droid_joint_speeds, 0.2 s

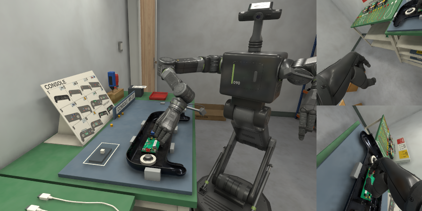R joints 93 24 -104 85 -132 61 -138, 619 -105 45, 18 -36 -91, 89 45 0, 4, tips 18 34 106, 18 61 107, 6 43 74, -10 40 66, -22 39 59. L joints -20 113 25 127 75 -54 59, 424 312 167, -1 0 -100, -100 0 1, 24, tips 15 -20 125, 15 -74 126, 6 -44 74, -10 -40 66, -21 -39 59. Torso joints 276. Base. Camera 1112 344 428, -69 -65 -32, -69 72 1

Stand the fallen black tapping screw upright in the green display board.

[0.00, 0.03, 0.00, 0.02, -0.01, -0.01, 0.00, 0.97, 0.000, 0.000, 0.000, 0.000, 0.000, 0.000, 0.000, 0.000, 0.000, 0.000, 0.000, 0.000, 0.000, 0.000, 0.000, 0.00, 0.00, 0.00, 0.00, 0.00, 0.00, 0.00, 0.74, 0.000, 0.000, 0.000, 0.000, 0.000, 0.000, 0.000, 0.000, 0.000, 0.000, 0.000, 0.000, 0.000, 0.000, 0.000, 0.000, 0.000, 0.000, 0.00]
